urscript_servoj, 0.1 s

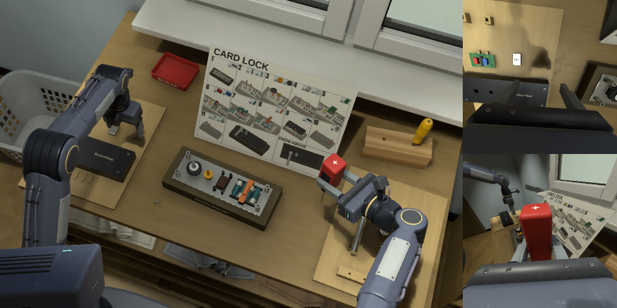R joints 60 32 46 77 33 70 -100, 544 -314 282, 43 85 -31, 89 -45 1, 42. L joints -15 44 -30 70 0 68 -6, 575 265 118, 0 1 -100, 2 -100 -1, 84. Torso joints 422. Base. Camera -81 -298 1413, 46 17 -87, 36 -93 1
servoj([1.0557, 0.5564, 0.8066, 1.3464, 0.5732, 1.2283, -1.7368]) # right
rq_move(158) # right
servoj([-0.2618, 0.7710, -0.5268, 1.2184, 0.0059, 1.1803, -0.1042]) # left
rq_move(60) # left
set_torso([0.422])
set_base([0.000, 0.000, 0.0000])

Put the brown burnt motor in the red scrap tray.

servoj([1.0565, 0.5560, 0.8072, 1.3458, 0.5748, 1.2293, -1.7369]) # right
rq_move(181) # right
servoj([-0.3668, 0.7749, -0.5231, 1.2508, 0.0097, 1.1856, -0.0125]) # left
rq_move(153) # left
set_base([0.000, 0.000, -0.0001])
